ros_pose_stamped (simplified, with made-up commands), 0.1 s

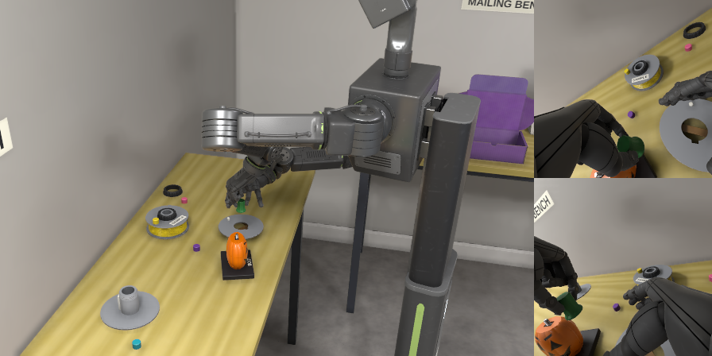R 454 28 109, -28 83 -47, 95 32 0, 81, tips 13 -10 103, 18 89 104, 3 90 105, -11 90 102, -24 88 86. L 430 99 152, -12 -8 -99, -86 -49 15, 8, tips 14 -25 104, 13 -54 105, 6 -38 53, -9 -36 47, -18 -35 42. Base. Camera -242 1414 1000, 36 -81 -46, -91 -42 2
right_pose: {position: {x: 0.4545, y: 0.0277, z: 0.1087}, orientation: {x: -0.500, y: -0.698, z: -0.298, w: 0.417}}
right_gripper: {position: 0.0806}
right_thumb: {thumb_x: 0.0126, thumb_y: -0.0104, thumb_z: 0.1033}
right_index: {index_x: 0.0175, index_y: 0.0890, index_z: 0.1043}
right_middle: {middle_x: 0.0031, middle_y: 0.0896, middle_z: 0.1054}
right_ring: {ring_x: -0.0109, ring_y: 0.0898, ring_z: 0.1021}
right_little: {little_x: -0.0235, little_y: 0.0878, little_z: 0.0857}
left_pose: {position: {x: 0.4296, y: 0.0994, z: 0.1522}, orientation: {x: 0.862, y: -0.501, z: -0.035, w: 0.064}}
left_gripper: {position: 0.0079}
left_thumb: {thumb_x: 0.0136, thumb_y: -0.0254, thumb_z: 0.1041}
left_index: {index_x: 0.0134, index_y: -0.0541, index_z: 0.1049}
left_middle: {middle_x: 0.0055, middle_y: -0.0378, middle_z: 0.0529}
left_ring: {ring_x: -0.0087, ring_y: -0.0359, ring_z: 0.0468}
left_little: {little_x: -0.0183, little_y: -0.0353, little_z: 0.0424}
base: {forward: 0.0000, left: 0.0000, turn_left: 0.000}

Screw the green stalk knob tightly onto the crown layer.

right_pose: {position: {x: 0.4544, y: 0.0276, z: 0.1087}, orientation: {x: -0.500, y: -0.698, z: -0.298, w: 0.417}}
right_thumb: {thumb_x: 0.0126, thumb_y: -0.0104, thumb_z: 0.1034}
right_index: {index_x: 0.0175, index_y: 0.0889, index_z: 0.1046}
right_middle: {middle_x: 0.0033, middle_y: 0.0891, middle_z: 0.1051}
right_ring: {ring_x: -0.0109, ring_y: 0.0899, ring_z: 0.1020}
right_little: {little_x: -0.0236, little_y: 0.0875, little_z: 0.0858}
left_pose: {position: {x: 0.4295, y: 0.0993, z: 0.1523}, orientation: {x: 0.862, y: -0.501, z: -0.035, w: 0.064}}
left_gripper: {position: 0.0000}
left_thumb: {thumb_x: 0.0155, thumb_y: -0.0386, thumb_z: 0.1000}
left_index: {index_x: 0.0153, index_y: -0.0402, index_z: 0.1002}
left_middle: {middle_x: 0.0055, middle_y: -0.0373, middle_z: 0.0536}
left_ring: {ring_x: -0.0088, ring_y: -0.0362, ring_z: 0.0468}
left_little: {little_x: -0.0178, little_y: -0.0348, little_z: 0.0428}
base: {forward: 0.0000, left: 0.0007, turn_left: 0.106}
